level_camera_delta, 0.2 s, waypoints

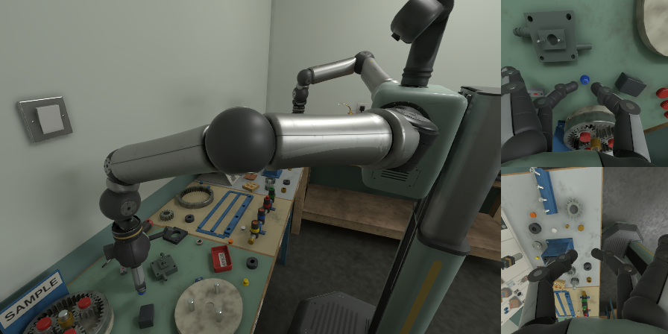R 246 378 1180, 0 100 1, 95 0 -32, 20, tips 0 -20 145, 23 103 129, 0 18 147, -23 102 129. L -263 514 419, 1 100 0, 50 -1 -86, 19, tips 0 19 145, 23 -97 134, 0 -18 147, -23 -100 132. Base. Camera 553, 1 42 91, 100 -3 0

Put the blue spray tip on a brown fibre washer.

R500500500500501500499t500500501i500500500m500501500r500500500 L499506499499501500499t500500500i500496497m500500500r500496496 B500500500
